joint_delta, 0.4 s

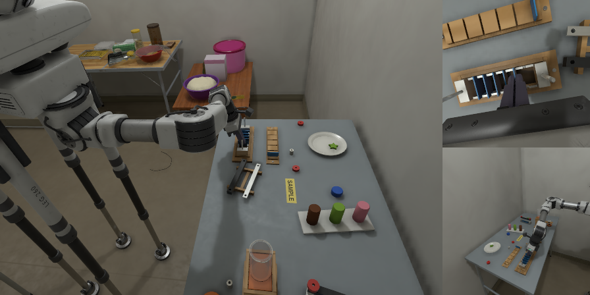R joints 1 97 -105 110 -109 77 101, 601 379 43, 33 6 -94, 21 -98 1, 1. Torso joints 622. Base. Camera 859 -423 736, -31 69 -65, 94 34 -9

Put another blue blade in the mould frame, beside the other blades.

R498495495499494497502510 B500500500
